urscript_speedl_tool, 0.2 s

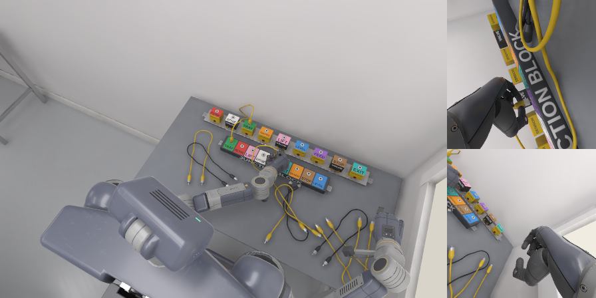R 469 993 267, 32 91 27, 19 -34 92, 11, tips 17 29 106, 17 65 108, 6 43 74, -10 40 66, -22 39 60. L 187 1178 627, -15 41 90, -99 -4 -14, 1, tips 17 -35 105, 19 -58 107, 7 -45 63, -10 -43 56, -22 -42 51. Base. Camera 1236, -3 87 49, 100 3 0

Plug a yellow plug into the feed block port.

speedl(in_tool([0.000, 0.000, 0.000, 0.00, 0.00, 0.00]), a=5) # right
rq_move(225) # right
set_thumb([0.000, 0.000, 0.000]) # right
set_index([0.000, 0.000, 0.000]) # right
set_middle([0.000, 0.000, 0.000]) # right
set_ring([0.000, 0.000, 0.000]) # right
set_little([0.000, 0.000, 0.000]) # right
speedl(in_tool([0.040, 0.008, 0.015, 0.00, 0.00, 0.00]), a=5) # left
rq_move(255) # left
set_thumb([0.005, -0.001, 0.004]) # left
set_index([0.000, 0.000, 0.000]) # left
set_middle([0.000, 0.000, 0.000]) # left
set_ring([0.000, 0.000, 0.000]) # left
set_little([0.000, 0.000, 0.000]) # left
set_base([0.000, 0.000, 0.00])
